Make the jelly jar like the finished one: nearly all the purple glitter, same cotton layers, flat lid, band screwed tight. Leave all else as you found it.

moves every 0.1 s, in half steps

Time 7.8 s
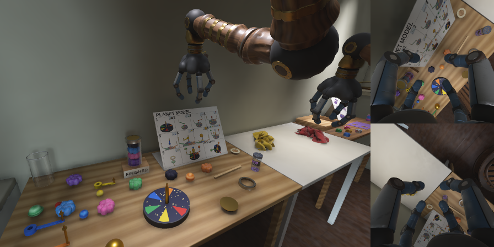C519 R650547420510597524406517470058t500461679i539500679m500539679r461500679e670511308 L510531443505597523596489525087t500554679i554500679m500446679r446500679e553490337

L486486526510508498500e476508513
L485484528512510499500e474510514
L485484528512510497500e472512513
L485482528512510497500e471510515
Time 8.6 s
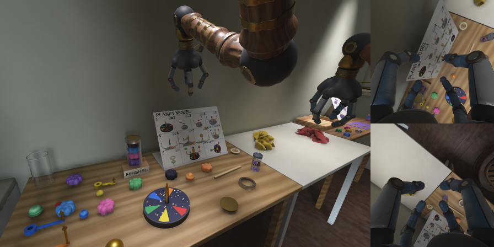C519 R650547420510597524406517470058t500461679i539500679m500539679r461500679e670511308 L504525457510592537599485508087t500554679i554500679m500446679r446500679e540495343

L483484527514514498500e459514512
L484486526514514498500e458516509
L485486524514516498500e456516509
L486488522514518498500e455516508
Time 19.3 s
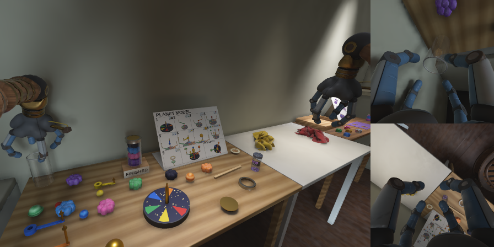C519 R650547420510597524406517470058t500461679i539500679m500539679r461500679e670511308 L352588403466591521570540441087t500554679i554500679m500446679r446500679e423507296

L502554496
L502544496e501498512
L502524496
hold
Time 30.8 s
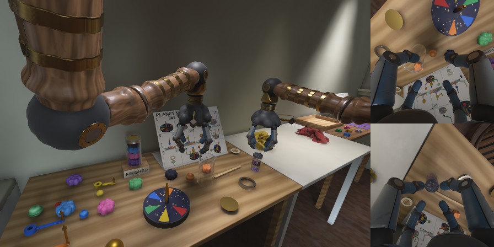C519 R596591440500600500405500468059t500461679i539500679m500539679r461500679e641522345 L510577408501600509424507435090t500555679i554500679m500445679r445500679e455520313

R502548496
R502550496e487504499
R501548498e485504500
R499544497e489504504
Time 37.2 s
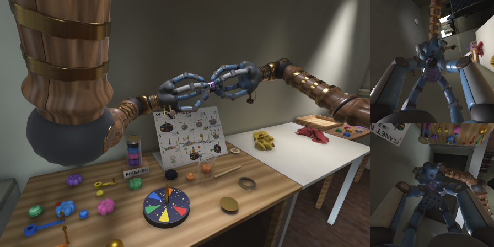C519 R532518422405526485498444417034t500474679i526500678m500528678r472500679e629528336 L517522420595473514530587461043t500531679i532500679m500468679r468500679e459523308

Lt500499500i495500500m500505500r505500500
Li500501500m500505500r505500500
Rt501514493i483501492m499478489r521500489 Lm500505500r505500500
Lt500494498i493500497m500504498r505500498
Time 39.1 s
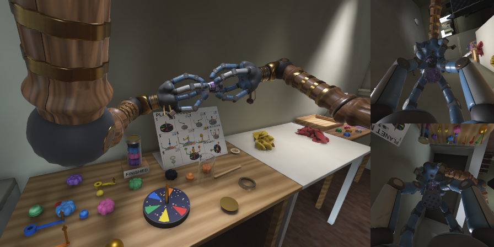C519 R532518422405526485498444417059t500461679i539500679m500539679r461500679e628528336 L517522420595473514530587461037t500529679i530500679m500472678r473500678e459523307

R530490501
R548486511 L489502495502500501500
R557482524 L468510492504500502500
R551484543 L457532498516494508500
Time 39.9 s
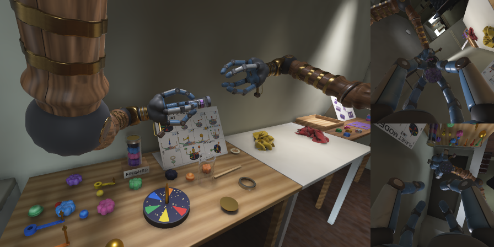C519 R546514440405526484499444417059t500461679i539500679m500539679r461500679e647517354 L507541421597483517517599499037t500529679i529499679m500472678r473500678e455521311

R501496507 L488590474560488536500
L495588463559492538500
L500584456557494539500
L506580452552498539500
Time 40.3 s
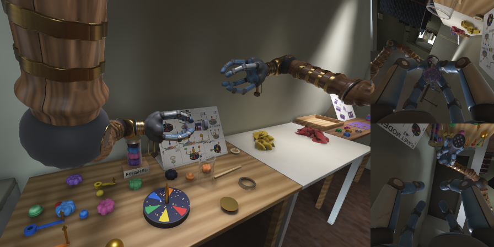C519 R546513441405526485498444417059t500461679i539500679m500539679r461500679e649515355 L505562414598502520489589544036t500529679i529499679m500473678r473500678e459524305

L511576448547500537500
L508564458534502527500
L506552478516502514500e501502494
L499534493
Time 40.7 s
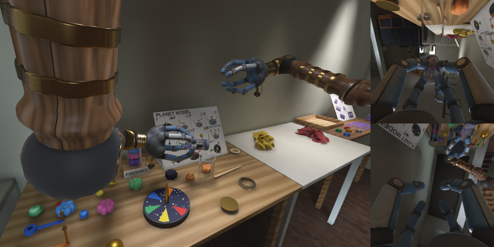C519 R546513441404526485498444417059t500461679i539500679m500539679r461500679e648515355 L507577406596515523473571565036t500529679i529500679m500473678r473500678e465527297

L497514497t500488494i482500491m501516492r515501492
Lt500490495i485500493m501513494r512501494
hold
hold
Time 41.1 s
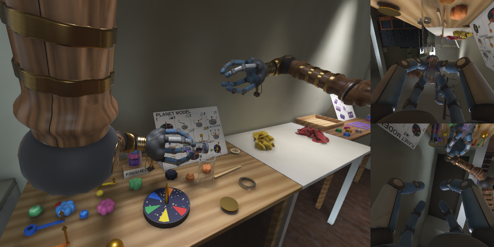C519 R546513441405526485498444417059t500461679i539500679m500539679r461500679e648515355 L507579406596516522473571565037t500529679i529500679m500473678r473500678e464527298

hold
hold
R500500496
hold
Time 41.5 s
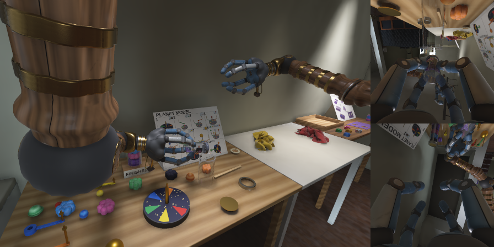C519 R546514441405526485498444417059t500461679i539500679m500539679r461500679e648516355 L507579406596516522473571565037t500529679i529500679m500473678r473500678e464527298

hold
hold
L501506498499500506500
L503510497497500516500
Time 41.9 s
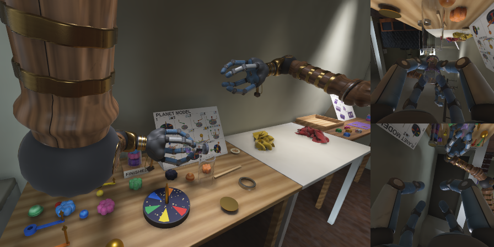C519 R546514441405526485498444417059t500461679i539500679m500539679r461500679e648516355 L507581406596520522471571564037t500529679i529500679m500473678r473500678e464527297

L508496497493500530500
L513478500492500542500
L522468504488500554500t501488495i482500492m501515493r514502494
L531466505485500561500t501486494i479500490m501518491r517502492
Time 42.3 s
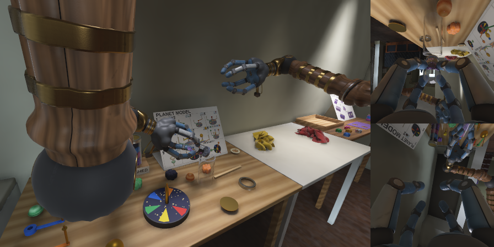C519 R546513441405526485498444417059t500461679i539500679m500539679r461500679e648516355 L510577407582553519447561559037t500529679i529500679m500473678r473500678e472530292

R501498498 L534470507486500564500t501485493i478500489m501519490r518502491
L539474507485502566500e470490532
L543476507484502563500e446480555
L539480507490500555500e452476566
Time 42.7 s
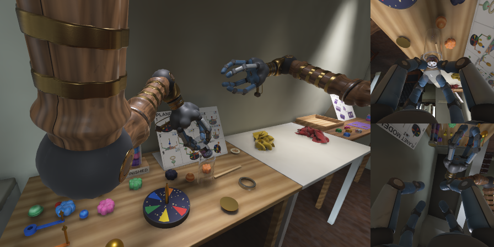C519 R547513441405526485498444417059t500461679i539500679m500539679r461500679e649515355 L518573409547587510423535553036t500529679i529500679m500473678r473500678e468528298

L538484504494500548500
L537486501493500545500
L539488500496498547500t501488494i482500491m501516493r515501493
L545492492508496554500t501486493i480500490m501518491r517501491
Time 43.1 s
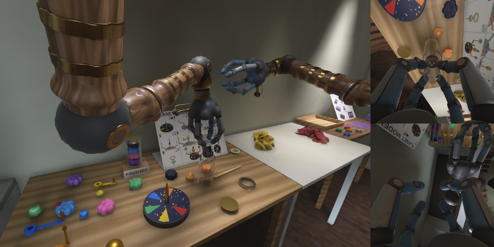C519 R546514441405526485498444417059t500461679i539500679m500539679r461500679e648515355 L525571410512599508414506551036t500529679i529500679m500473678r473500678e463522315

L550498481520498562500t501487494m501517492r516501492
L547506469534498560500t501486493i478500489m501519490r518502491
L543514460546498554500t501486493
L534518459545500545500t501486493
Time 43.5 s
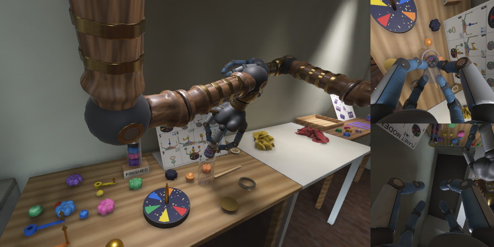C519 R547514441404526485498444417059t500461679i539500679m500539679r461500679e649516355 L533572405473592530419462545036t500529679i529500679m500473678r473500678e470521321

L525518465539500535500t501486493
L514514478527500523500
L508508488516500514500
L498500499501500503500t501489495i484500492m501513494r512501494
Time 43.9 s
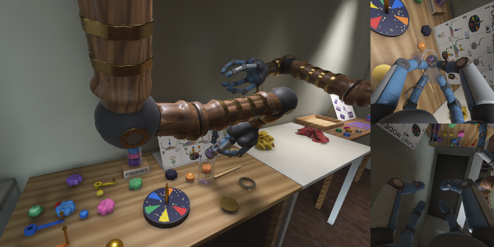C519 R547514441405526485498444417059t500461679i539500679m500539679r461500679e648515355 L537575401456576548429438534036t500529679i529499679m500473678r473500678e474522320

L490494507485502489500t501490495i484500493r512501495
L476486520470500471500t501490495
L464478530456500458500t501489495i483500492r513502494
L459480536447500452500t501487494i481500491m502516492r516502492
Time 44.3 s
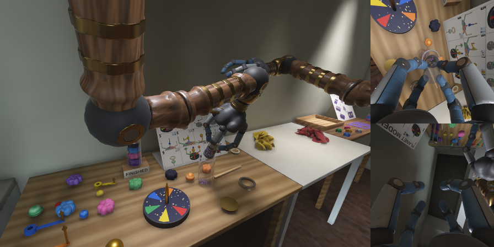C519 R547513441404526485498444417059t500461679i539500679m500539679r461500679e648515355 L532572406477594526418467547037t500529679i529499679m500473678r473500678e470521320

L457484540446500449500t501486493i479500490m502518491r518501491
L461490542448500450500t501485493i478501489m502519491
L462496540452500451500t501485493
L464502534453500454500t501486493i478500489r518502491
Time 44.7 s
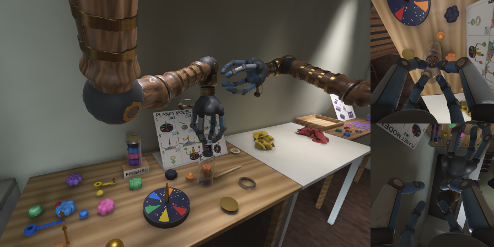C519 R547514441405526485498444417059t500461679i539500679m500539679r461500679e648516355 L525572414512599487415517550036t500529679i529500679m501473678r473500678e465515331

L466506531456500456500
L471508524464498464500
L476510520470498469500
L478512519473500472500t501488495i482500492m501515493r514502494
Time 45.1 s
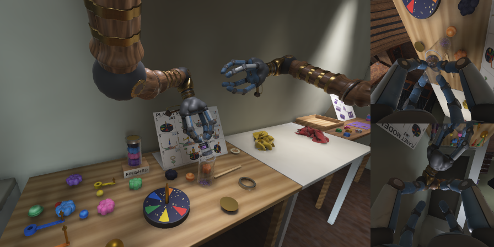C519 R546513441405526485498444417059t500461679i539500679m500539679r461500679e648516354 L520574419537585462424551540036t500529679i529500679m501473678r473500678e464506344

L482510516476500476500t501490495i484500492m501513494r511502495
L485506513481498480500t501490495
L494500504493498492500t501489495
L504494491510500507500t501489495i483500492r513501494
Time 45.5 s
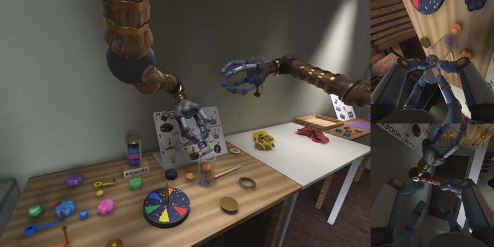C519 R547514441405526485498444417059t500461679i539500679m500539679r461500679e648516354 L518575421546575452430564533037t500529679i529500679m500473678r473501678e467498354

L511490481520500518500t501489495i484500492r512501494
L515486476526500525500t501489495e479536451
L518484475528500526500t501489495i483500492r513501494
L521486474530500527500t501487493i480500490m501517491r516501492
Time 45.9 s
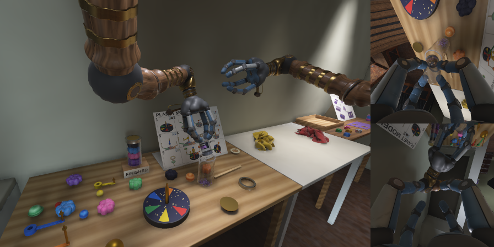C519 R546513441405526485498444417059t500461679i539500679m500539679r461500679e648516354 L521573417529591471420540544037t500529679i529500679m500473678r473500678e463507342

L527490470533500533500t501485493i478500489m501519490r518502491
L531490466540502538500t501485493
L534492460543502542500t501486493
L535498457547500546500t501485493
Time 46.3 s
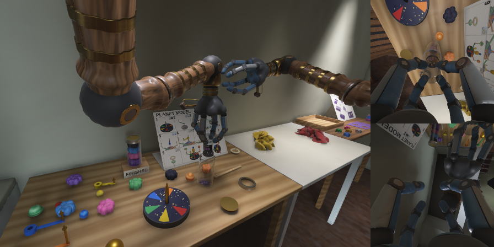C519 R547513441404526485498444417059t500461679i539500679m500539679r461500679e649516355 L528571411501600501414500551036t500529679i529500678m500473678r473501678e465516329

L539506454550500549500
L539512454552500550500e527520470
L538520456552500550500e526512486
L533522462547502546500
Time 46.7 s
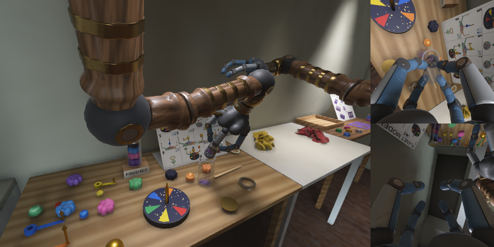C519 R547513441405526485498444417059t500461679i539500679m500539679r461500679e648515355 L535573403466586538423451541036t500529679i529500678m500473678r473501678e470521321

L521516472533502533500
L508508486518500517500
L497502497501500503500t501489495i483500492m501514494r513501494
L489496506487500490500i484500493m501512495r511501495
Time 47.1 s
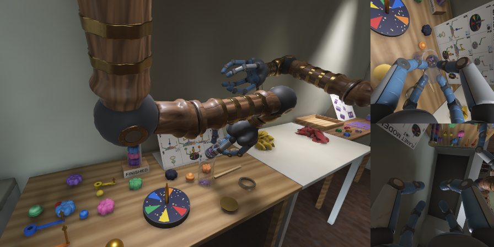C519 R547513441405526485498444417059t500461679i539500679m500539679r461500679e648515355 L537575401458578546428440536037t500529679i529500679m500473678r473500678e474521321

L480488515475500478500t501489495m501512494
L474484523465500466500m501513494
L463480532456500456500t501488494i482500491m501515492r514501493
L456482533455502449500t501487494i480500490m502517491r516501492
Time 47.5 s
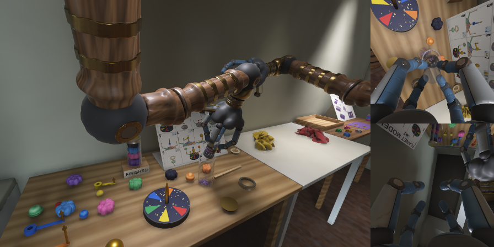C519 R547513441404526485498444417059t500461679i539500679m500539679r461500679e648515355 L532572406478594526418468547037t500529679i529499679m500472678r473500678e469520321

L449488525464504439500t501485493i478500489m502519490r518502491
L446496517475504434500t501486493
L450502503490504440500t501486493
L459508494504502449500t501486493
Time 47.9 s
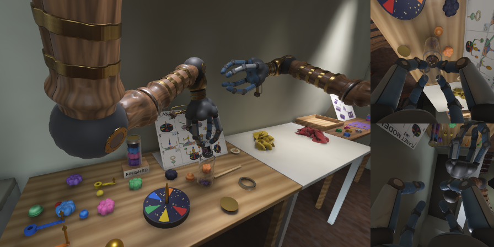C519 R546514441405526485498444417059t500461679i539500679m500539679r461500679e648516355 L522572409527596507417519552036t500529679i529500679m501473678r473500678e462523312

L462510491508500453500t501488494i481500490m501516492r515501493
L462512491508500453500t501486494i479500490m501518492r517501492
L460516491509500447500t501485493i478500489m501519491r518501491
L457522489512500440500t501486493
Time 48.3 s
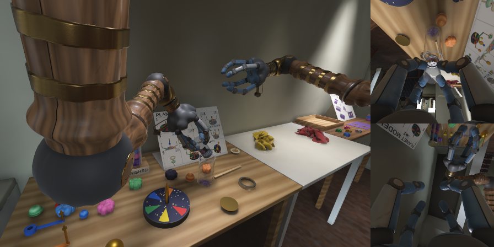C519 R547513441404526485498444417059t500461679i539500679m500539679r461500679e649515355 L515575408562577514430546555036t500529679i529500678m500473678r473500678e469528296

L457524489515500439500t501486493r518502491
L464526488516500437500
L469528490516500437500
L476528491512500444500
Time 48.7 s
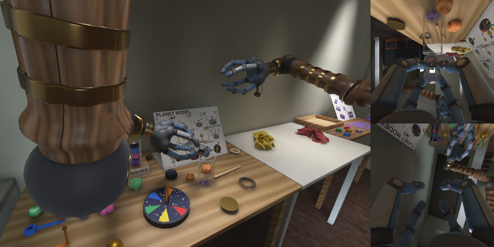C519 R547513441405526485498444417059t500461679i539500679m500539679r461500679e649515355 L509579407590537521458567562036t500529679i529500678m500473678r473500678e470529292

L481526493510500454500
L489518495506500468500
L495510497504498482500
Lt501488494i481500491m501516492r515502493
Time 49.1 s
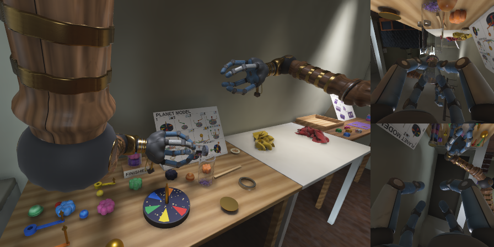C519 R546514441405526485498444417059t500461679i539500679m500539679r461500679e648515355 L507583406596516523473571565036t500529679i529500678m500473678r473500678e463526299

L500498496501500498500t501490495i484500493m501513494r511501495
L499498497t501490495
Lt501490495
Lt501489495i483500492
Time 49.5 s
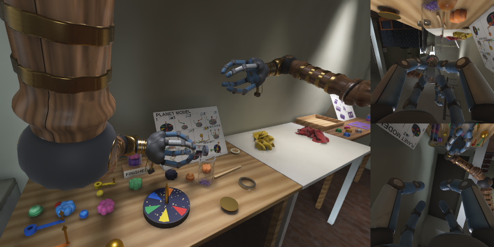C519 R546513441405526485498444417059t500461679i539500679m500539679r461500679e648515355 L507582406596516522473571565037t500529679i529500679m500473678r473500678e462526299

hold
hold
L502472496498500499500
L503442499493500497500
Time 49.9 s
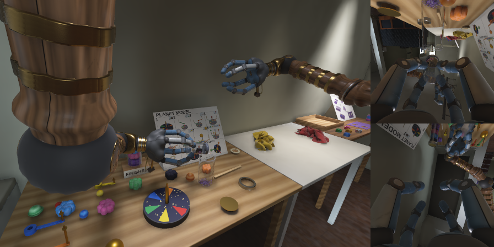C519 R546514441405526485498444417059t500461679i539500679m500539679r461500679e649515355 L507578407596516522473572564037t500529679i529500679m500473678r473500678e463527298

L507418508474500484500
L514400517454498470500t501488495i481500491m501515493r514502494e483494514
L517392525441500462500t501487494i480500490m501517491r516502492
L520388529431504458500t501485493i478500489m501519490r518502491
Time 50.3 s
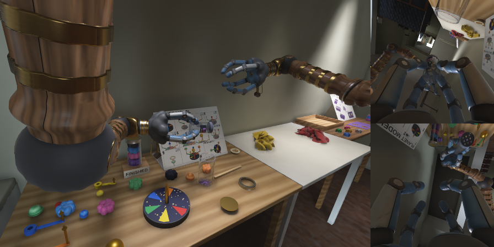C519 R547513441405526485498444417059t500461679i539500679m500539679r461500679e649515355 L510556411598502519492595532036t500529679i529500679m500473678r473501678e462526298

L522384528430508457500t501485493r518501491
R499498493 L521384525431510458500t501485493
R499498469e520498485 L521392525435514459500t501485493e481486533
R496500441e522506462 L518400524442516463500e478484534
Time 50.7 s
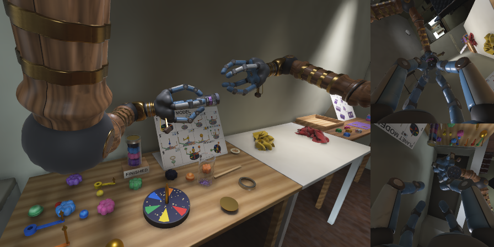C519 R546514438404526485498444417059t500461679i539500679m500539679r461500679e650515353 L515534417598484515518597486036t500529679i529500679m500473678r473501678e459524304

R489504424 L512424517456512471500e488488525
R475506420 L509450509472508480500
R458510443 L504474502485504489500
R446514469t500502500i497500500m500497500r502500500
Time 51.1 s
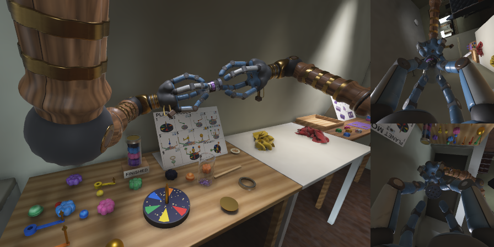C519 R541515424404525486497445417059t500461679i539500679m500539679r461500679e646521339 L517522420595473513530587461036t500529679i529500679m500473678r473501678e458523307

R446516484t500504500i495500500m500495500r504500500 Lt501487494i481500490m501516492r514501493
R454512490t500504500i495500500m500495500r504500500 L500500500t501490495i484500492m501512494r511501495
R475506493t500504500i494500500m500495500r505500500 Lt501490495
Rt500504500i494500500m500495500r505500500 Lt501489495
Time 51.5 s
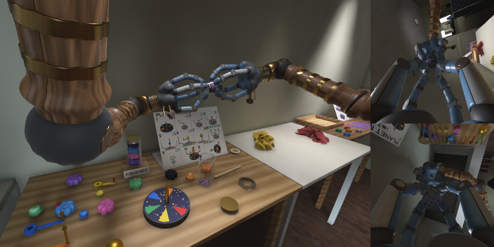C519 R532518422405526485498444417048t500466678i533500679m500533679r465500679e642523340 L517522420595473514530587461037t500529679i529499678m500472678r473500678e458523308

Rt500504500i494500500m500495500r505500500 Lt501489495
Rt500504500i494500500m500495500r505500500
Rt500504500i494500500m500495500r505500500
Rt500504501i494500500m500498500r501500500
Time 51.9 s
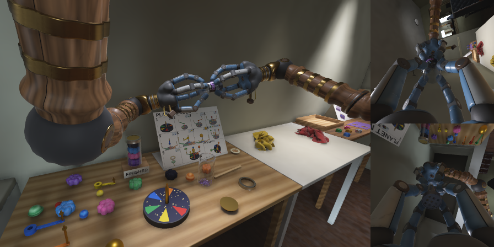C519 R532518422405526485498444417038t500471679i527500680m500529680r470500679e642523340 L517522420595473514530587461037t500529679i529499678m500472678r472500678e458523307

Rt500504500i499500499m500500499
Rt500502498i493500496m500493497r507500497
R500498496t500507495i486500492m500485493r515500493
Rt500511494i480500490m500479490r521500490
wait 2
Rt500511494i480500490 Lt501493497i489501495m501509496r508501497
Rt500512494m500480490r520501490 Lt500498499i497500499m500502499r502500499
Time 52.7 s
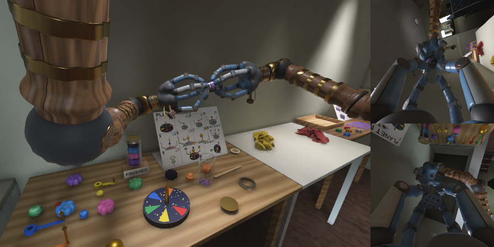C519 R532518422405526485498444417035t500473678i525500679m500527678r471500678e642523340 L517522420595473514530587461039t500530679i530499679m500471678r472500679e458523307

Rr521501490 Lt500501500i501500500m500499500r499500500
Ri479500489 Lt500501500i501500500m500499500r499500500
Rm500479490 Lt500502500i502500500m500498500r498500500
Lt500502500i502500500m500498500r498500500
Lt500506500i506500500m500493500r492500500
Lt500507500i507500500m500492500r492500500
Lm500493500
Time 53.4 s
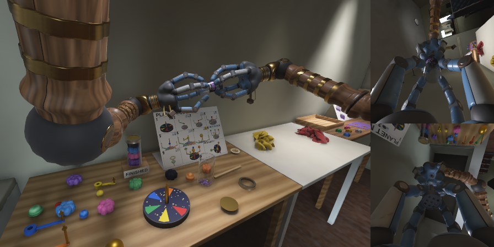C519 R532518422405526485498444417034t500473678i525500679m500527679r471500679e642523340 L517522420595473514530587461052t500537679i536499679m500465678r464500679e458523307

hold
Li502501500r498500500
hold
hold
L499500497
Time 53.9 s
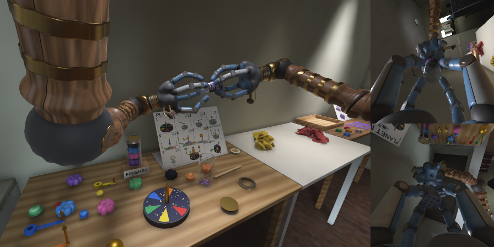C519 R532518422405526485498444417034t500473678i525500679m500527679r471500679e642523340 L517522420595473514530587461058t500539679i539500679m500461679r461500679e458523308

L491502496
L468506492
R507498499 L445514490499500502500t500504500i503500500m500496500r497500500
R528496502499500497500 L426524488498498508500t500507500i506500500m500493500r494500500
